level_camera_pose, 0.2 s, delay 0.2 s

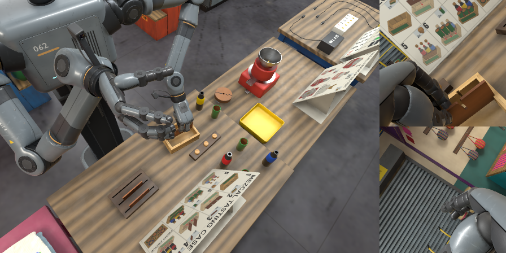R -15 328 257, 99 -14 3, 3 0 -100, 96, tips 17 -13 122, 29 106 123, 6 107 125, -18 107 121. L 32 890 524, 0 100 -6, -51 5 86, 0, tips 16 -41 123, 24 -55 124, 6 -55 124, -14 -43 56. Camera 979, 7 86 51, 100 -8 0
R496582314599486503503500400096t500500500i500500500m500500500r500500500 L508722381500600494449505586000t500500500i500500500m500500500r500500500

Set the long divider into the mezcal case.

L508727381t507466481i498520490m500516490
